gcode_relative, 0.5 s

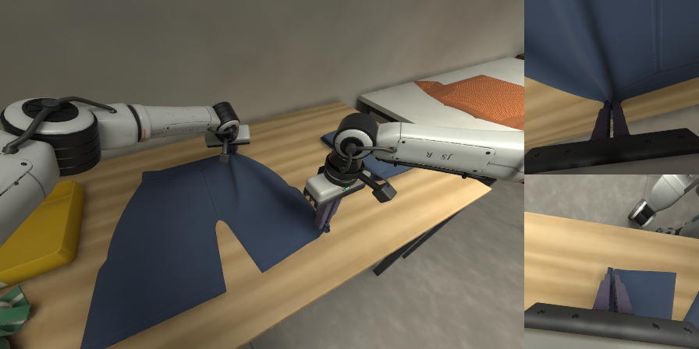R 452 -116 860, 0 1 -100, -53 85 0, 9. L 732 180 845, 54 13 -83, -24 97 0, 6. Base. Head 6 45. Camera 151 8 1313, 71 7 -70, 10 -100 0

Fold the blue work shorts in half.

T1 G91 G1 X-19.6 Y35.6 Z45.9 A0.0 B0.0 C0.0 S4.8
T2 G91 G1 X-10.4 Y16.6 Z25.7 A-1.3 B-1.0 C1.0 S7.4
